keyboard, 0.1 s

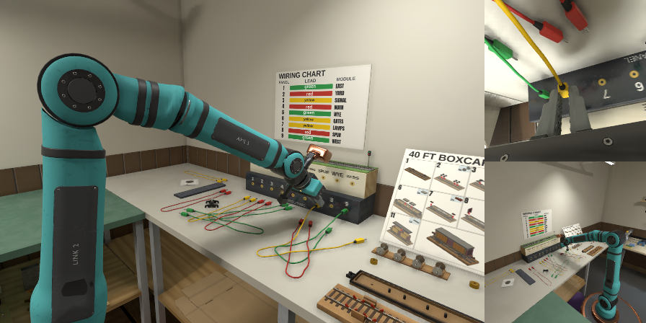R 257 339 906, 57 71 42, -59 1 81, 11. Camera 417, 0 21 98, 100 0 0

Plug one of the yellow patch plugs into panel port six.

> a12 f1 w19 q1 x11
